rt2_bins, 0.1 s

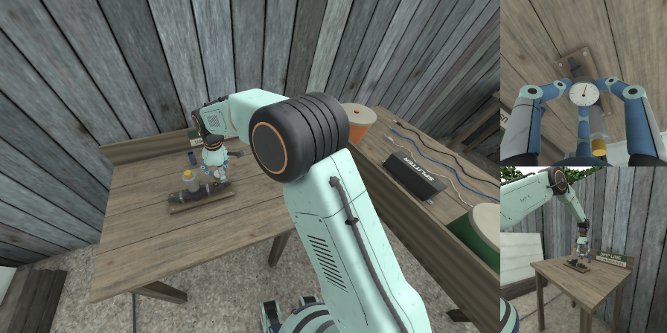R 504 279 145, -1 0 -100, -76 65 1, 42, tips 0 -29 147, 25 14 146, -25 15 147. Base. Camera 50 202 700, 65 -7 -76, -10 -99 0

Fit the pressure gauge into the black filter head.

0 131 134 126 128 127 138 206 128 128 128 128 128 128 128 128 128 128 128 128
